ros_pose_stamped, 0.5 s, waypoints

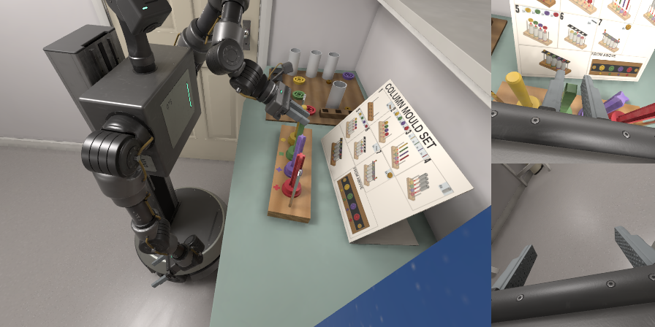R 16 -327 367, -71 -60 -37, -47 79 -39, 110. L 525 2 1057, 87 -2 -50, -2 -100 0, 24. Base. Camera 447 -599 1487, -11 66 -74, 98 18 2
right_pose: {position: {x: 0.0157, y: -0.3267, z: 0.3672}, orientation: {x: 0.112, y: -0.819, z: 0.301, w: 0.476}}
right_gripper: {position: 0.1100}
left_pose: {position: {x: 0.5245, y: 0.0022, z: 1.0566}, orientation: {x: 0.866, y: -0.008, z: 0.500, w: 0.006}}
left_gripper: {position: 0.0242}
base: {forward: 0.0000, left: 0.0000, turn_left: 0.000}

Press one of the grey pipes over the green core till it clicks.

right_pose: {position: {x: 0.0158, y: -0.3267, z: 0.3671}, orientation: {x: 0.112, y: -0.819, z: 0.301, w: 0.476}}
left_pose: {position: {x: 0.5653, y: 0.0796, z: 1.0743}, orientation: {x: 0.892, y: 0.000, z: 0.451, w: 0.003}}
left_gripper: {position: 0.0412}
